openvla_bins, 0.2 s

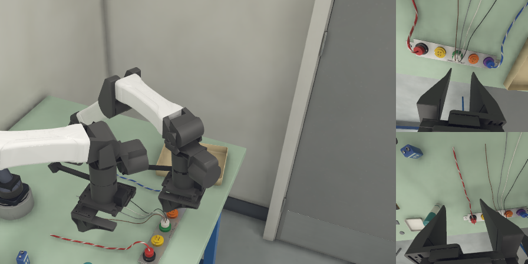R -257 198 1077, -9 77 63, 30 -58 76, 75. L -74 179 1166, 0 78 63, 33 -60 73, 44. Camera 955, 5 -78 -62

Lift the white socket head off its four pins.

128 128 128 128 128 128 255 128 134 128 127 129 128 150
